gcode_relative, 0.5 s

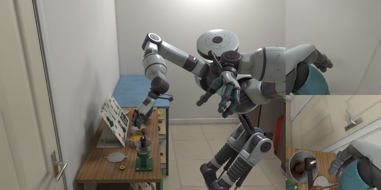R 630 99 1044, 20 -26 -94, 78 62 -1, 36, tips 21 30 153, 34 86 155, 9 86 154. L 436 614 1342, 71 25 -66, 20 -97 -15, 119, tips 21 14 152, 30 -130 154, 6 -130 154. Base. Camera 791 1395 1683, -13 -93 -33, -99 15 -3

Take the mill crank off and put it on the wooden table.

T1 G91 G1 X-8.7 Y-5.5 Z-0.4 A-0.1 B-0.6 C-2.9 S35.9
